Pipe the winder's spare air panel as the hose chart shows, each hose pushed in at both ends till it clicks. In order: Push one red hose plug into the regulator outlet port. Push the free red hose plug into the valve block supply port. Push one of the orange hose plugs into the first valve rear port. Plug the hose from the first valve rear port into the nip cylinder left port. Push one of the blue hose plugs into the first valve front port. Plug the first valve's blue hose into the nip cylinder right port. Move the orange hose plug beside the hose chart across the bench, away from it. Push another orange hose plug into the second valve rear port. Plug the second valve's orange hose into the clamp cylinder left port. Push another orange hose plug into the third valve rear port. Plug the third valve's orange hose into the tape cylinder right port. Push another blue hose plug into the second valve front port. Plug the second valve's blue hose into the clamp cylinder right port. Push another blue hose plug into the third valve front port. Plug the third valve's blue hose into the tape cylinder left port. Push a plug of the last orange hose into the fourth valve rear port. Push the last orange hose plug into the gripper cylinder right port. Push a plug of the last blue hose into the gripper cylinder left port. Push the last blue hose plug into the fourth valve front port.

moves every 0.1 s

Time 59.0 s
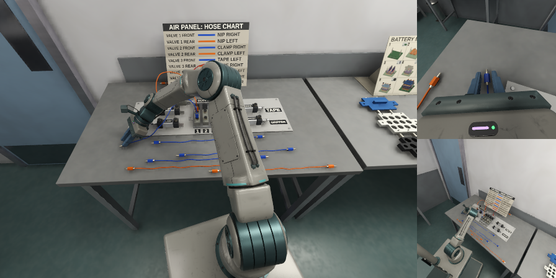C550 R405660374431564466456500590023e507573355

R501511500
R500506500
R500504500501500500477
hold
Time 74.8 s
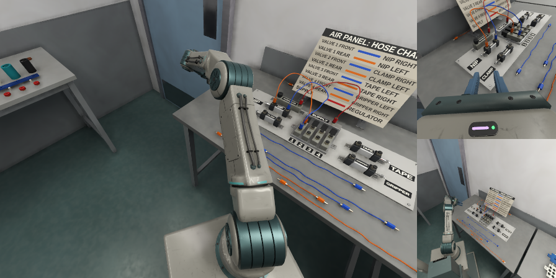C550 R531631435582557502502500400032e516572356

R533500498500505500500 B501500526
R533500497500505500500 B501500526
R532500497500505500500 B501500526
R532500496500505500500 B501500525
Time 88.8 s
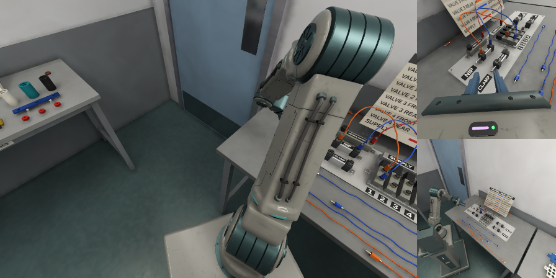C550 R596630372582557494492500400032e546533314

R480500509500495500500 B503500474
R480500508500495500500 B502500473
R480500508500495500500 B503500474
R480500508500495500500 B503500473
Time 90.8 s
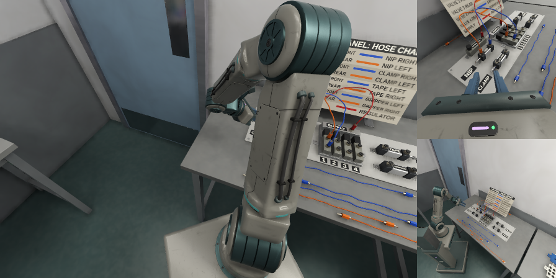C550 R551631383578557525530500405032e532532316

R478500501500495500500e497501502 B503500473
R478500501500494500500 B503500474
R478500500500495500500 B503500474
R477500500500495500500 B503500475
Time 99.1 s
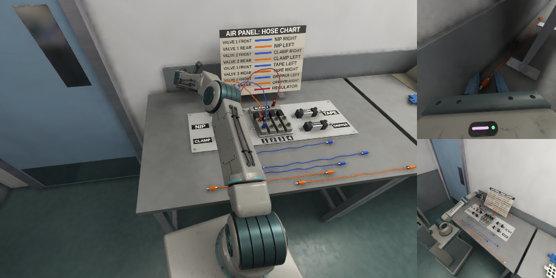C550 R500655473552557563577500436032e510592363

R498529506
R499521502
R500513499
R500510500500500500468
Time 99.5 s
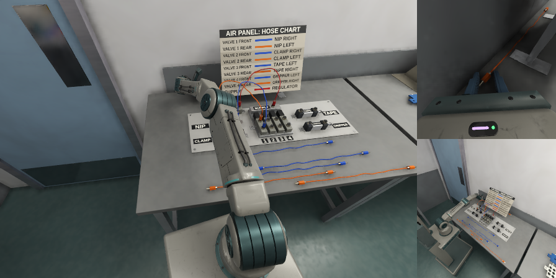C550 R500663474553557563577500436029e508600364

R500506500
hold
hold
R500502500
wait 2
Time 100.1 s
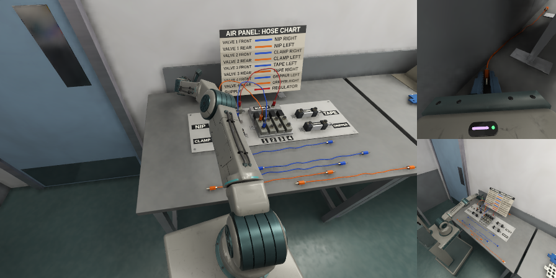C550 R499664474553557563577500436013e507601364

R492491496
R482481491500499500500e500485497
R467474489500497500500e493482494
R459478489500495500500
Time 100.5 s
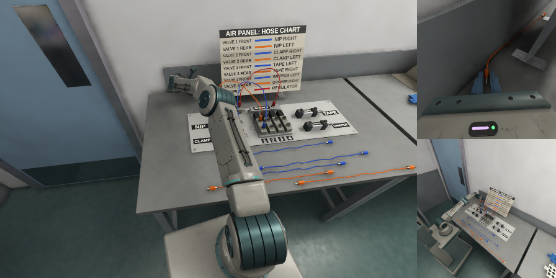C550 R490657471551557564579500438013e506596363

R449485490500490500500
R446490491500486500500
R446493492500482500500
R446496493500480500500e494489495
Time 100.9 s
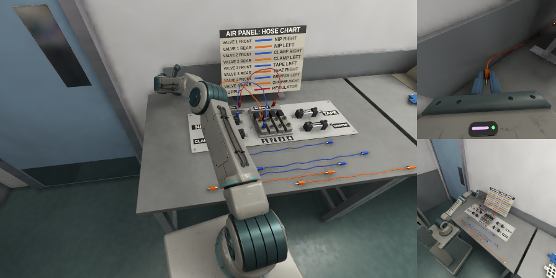C550 R469653467537557574590500455013e500591360

R445497492499478500500e495490496
R445498492499478500500e495493496
R444497492500478501500e493495497
R445498491500479501500e493497497
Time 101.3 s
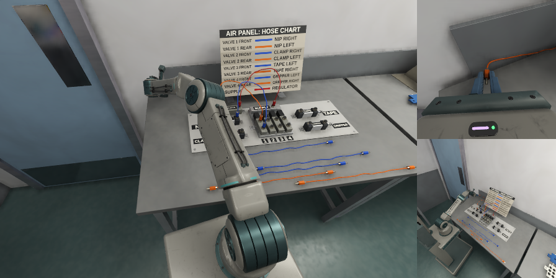C550 R446652464513557581599500484013e497588358

R445498490500479500500e491499497
R445498488500480500500e491502497
R447499484500482500500
R452499478500485500500
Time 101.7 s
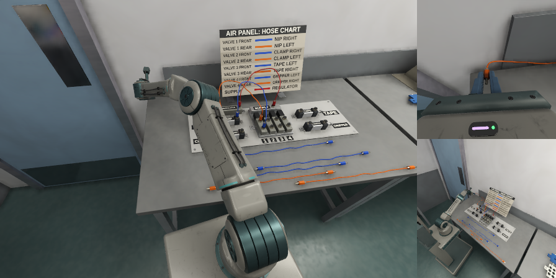C550 R424651458491557582599500511013e493588357

R461498466500490500500
R472498457500495501500
R486499450e501472489
R496499447499499500500e506470489
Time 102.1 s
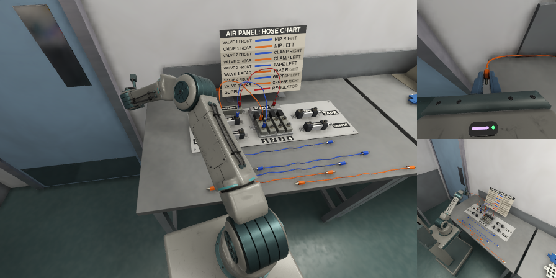C550 R414651440485557581598500518013e490580353

R505500446499500500500e508469488
R509500447e508470487
R512500447500503500500e506473486
R514500447500504500500e503476486
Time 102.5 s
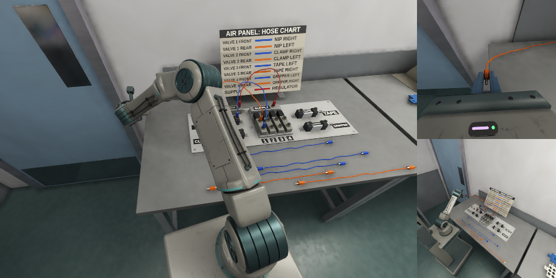C550 R418650418486557581599501517013e493568347

R515500447500505500500e501478485
R515500448499507500500e498480485
R516500448499508500500e496483485
R517500448500508499500e495484485
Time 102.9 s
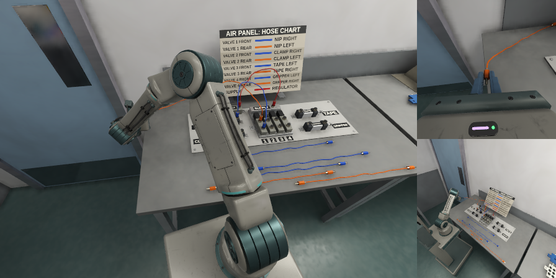C550 R424651396493557582600501508013e493559341

R519500448500508499500e495486485
R520499449500508500500
R521500449499508500500
R521500449500508500500
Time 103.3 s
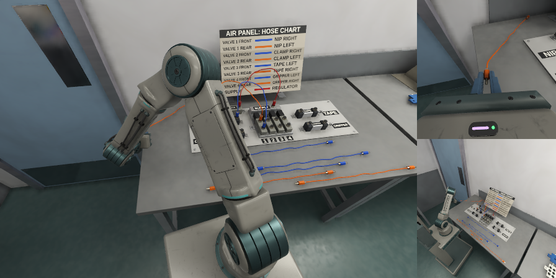C550 R431650378500557582600501500013e491553335

R521501449500509500500e491492486
R521501449500509500500e490495488
R521502449499508499500e489495488
R520502448500507499500e486496487
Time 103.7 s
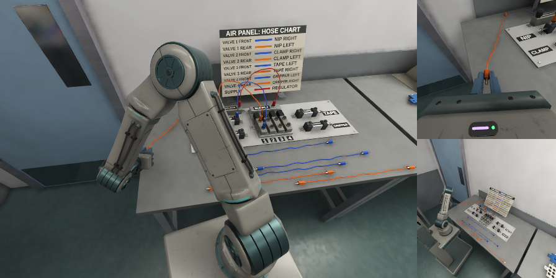C550 R440651355509557581599500488013e487550329

R519504448500506500500e484498487
R518506449e482501487
R516511454499503499500e479506491
R513517461e475513495
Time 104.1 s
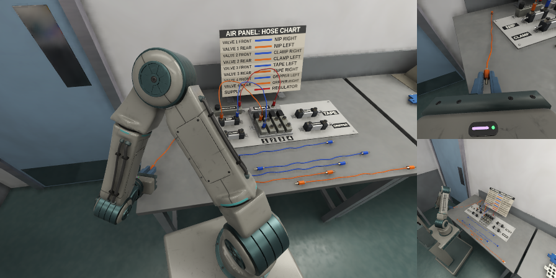C550 R447654335513557581599500484013e480550324

R509522473e475519499
R506523484500500500500e478520502
R503519493e484517503
R501513497e490512503
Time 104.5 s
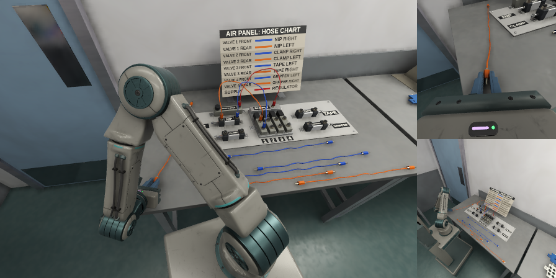C550 R449663329513557581599500484013e472558324

hold
R500502500
hold
hold
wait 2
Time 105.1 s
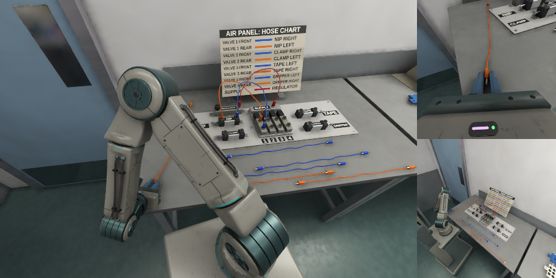C550 R449664329513557581599500484013e470559325

R500500500500500500519
hold
hold
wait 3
R500494500
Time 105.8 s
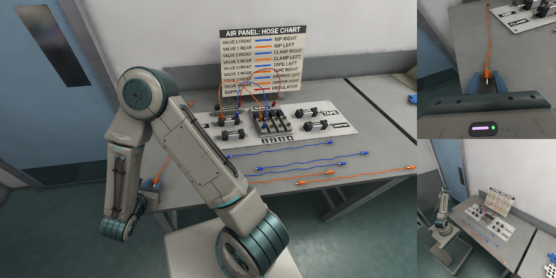C550 R449664329513557581599500484032e470559325

R500485500
R501476500
R501472500
R500476500
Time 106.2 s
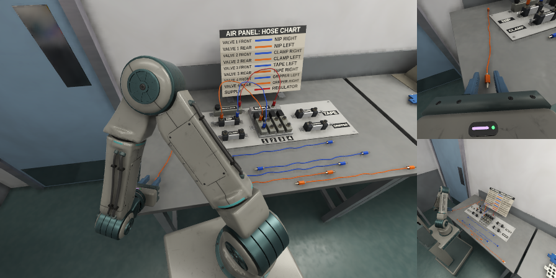C550 R449655329513557581599500484032e476552322

R500487500500501500500
hold
hold
hold
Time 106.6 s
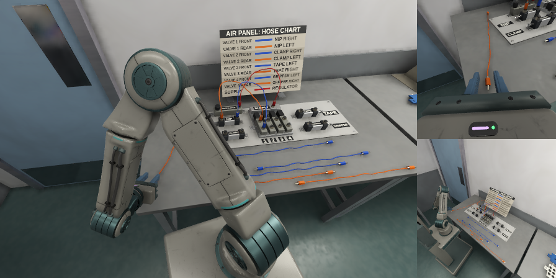C550 R449652329514557581599500483032e479549320

B496500500
B483500500
B467500500
B455500500
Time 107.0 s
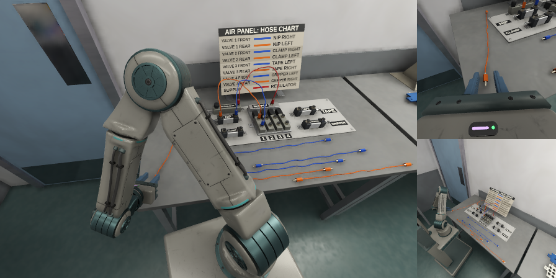C550 R449652329514558581599500483032e479549320

B453500500
B460500500
B475500500
hold
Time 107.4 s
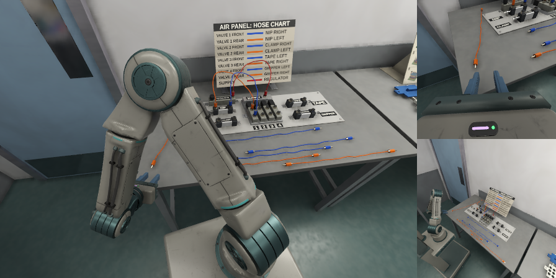C550 R449652329514557581599500483032e478549320

hold
hold
hold
hold
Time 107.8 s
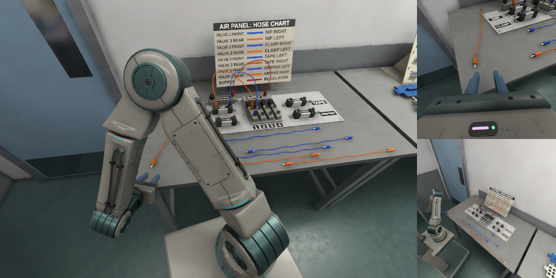C550 R449652329514557581599500483032e478549320

hold
R499489503500504500497
R498480506500509500500
R498480509500519500500
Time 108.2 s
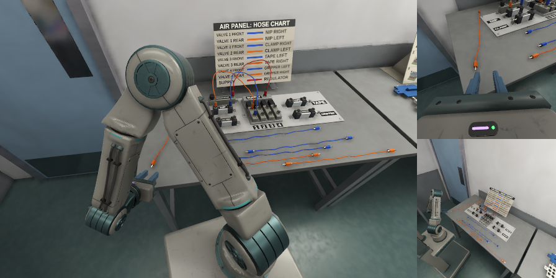C550 R449648330518557580597500477029e481547319

R498488510499528500500
R496493510499533501500e490514511
R497495509500534501500e489517513
R499497509500534501500e489519514
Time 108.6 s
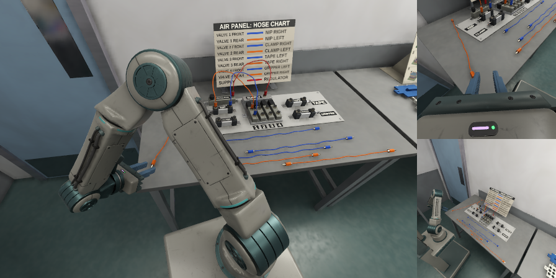C550 R448644334549559564579500439029e478551322

R498498508500533500500e491519513
R499498508500533500500e491514507
R499499508500533501500e491510503
R498499508500534502500
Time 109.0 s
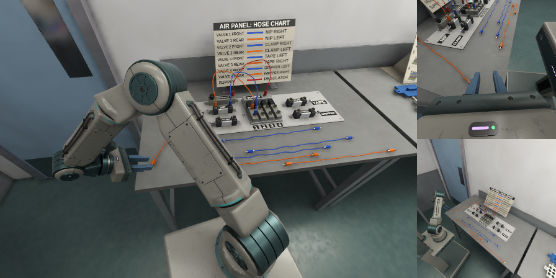C550 R447643337573559534543500410029e474557326

R498500508500534501500
R499500508500534501500
R499500507501533501500
R499500507501533501500
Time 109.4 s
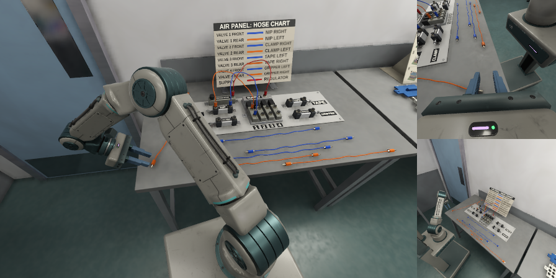C550 R446643340579561497496500400029e474563331

R499501507500533501500
R499501507500534501500
R499501507501534501500
R499502507501534501500e518507518
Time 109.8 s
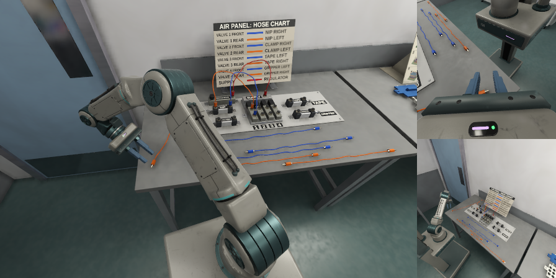C550 R445644342571561465456500410029e477567338

R499502507501533501500
R500503507501533501500
R498503506501534501500
R498504506501534501500
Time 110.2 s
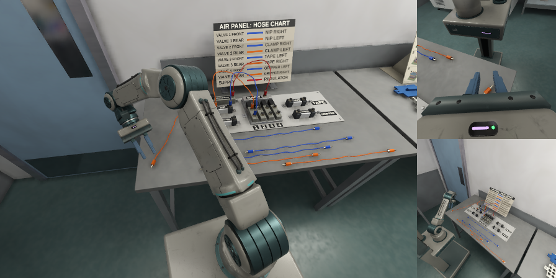C550 R444644345547562438420501440029e486568343

R499504507501534501500
R499505507501534501500
R499506507501534501500
R499509507502534501500
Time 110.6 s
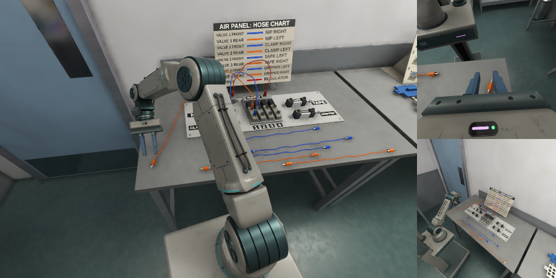C550 R443646348512563424401500484029e497564346

R499511506502531501500
R499517505501521500500
R499520504500510500500
R499515502
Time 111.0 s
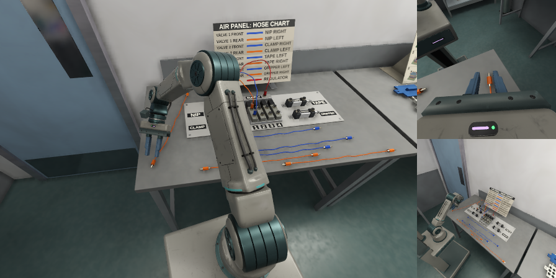C550 R443653351484564425402500522029e503562347

R500506501
hold
hold
hold
hold
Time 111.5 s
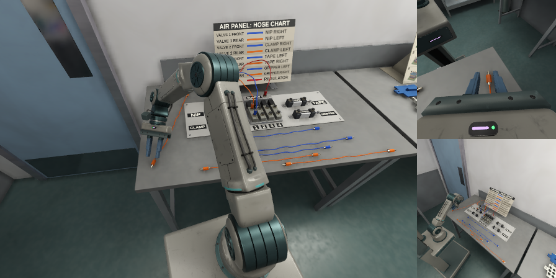C550 R443654351483564425402500522029e503563348

R497507498500498500494
R495515497500496500500
R496520498e495515508
R499519500
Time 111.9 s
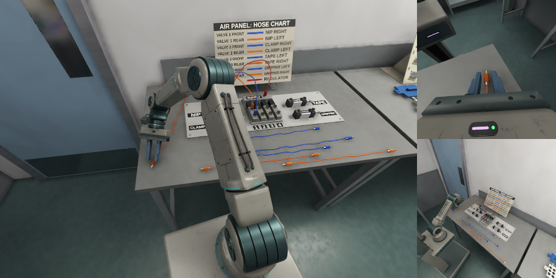C550 R442660350486564425402500518023e501566349

R501514500
R500510500
R500506499
R500503500500500500477
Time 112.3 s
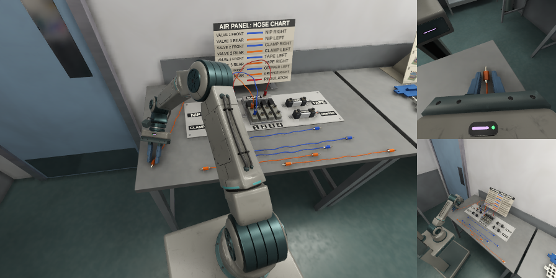C550 R441663350485564425402500519022e501569351

hold
hold
hold
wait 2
R502487499501500499500
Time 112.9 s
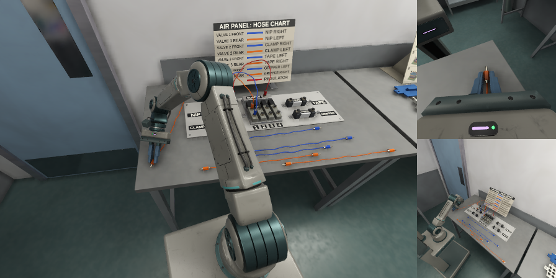C550 R441663350485564425402500519013e501569351

R503469498502500499500
R505450496504499499500
R508442494506499499500
R513437490507498499500
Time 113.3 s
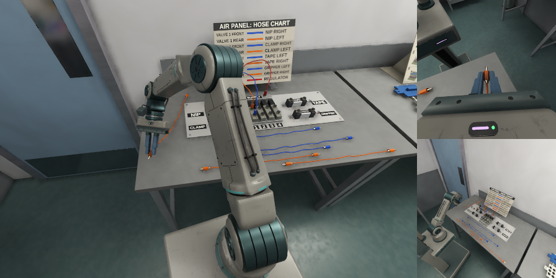C550 R443647349487568428402500518013e504556342

R518436486508498499500
R524439481509498498500
R528442477509498498500
R534446474510497498500
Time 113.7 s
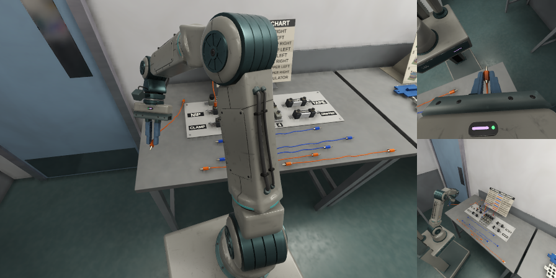C550 R454619340491578439401500515013e512536322

R539451473511497499500
R546457474512497498500
R553462476512497498500
R559469479512497498500
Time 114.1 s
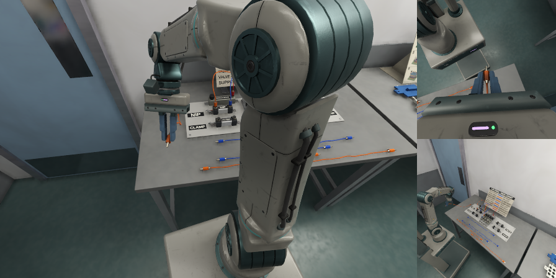C550 R473603330494588453401499511013e520523291

R562474482513497498500
R565479485514497498500
R567483488514496498500
R569488490514496498500e496508438
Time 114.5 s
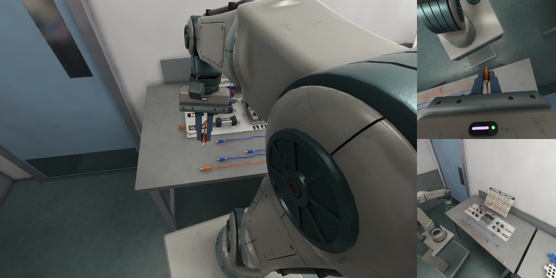C550 R496595325497595469400499508013e522522261

R570491492515496498500
R571494493515497498500
R571496495515497499500e502512461
R572500501516496499500e505509472
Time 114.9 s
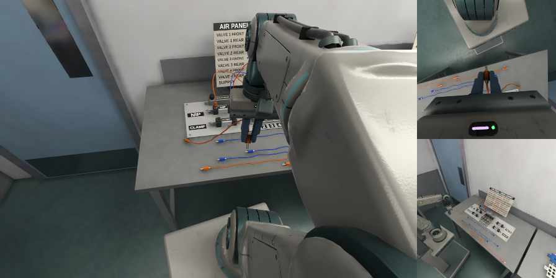C550 R524593322499599490400499503013e521526241

R571503507516496499500e509506482
R569508515516497499500
R565514525515497499500e505496512
R557521537515497499500e506490528
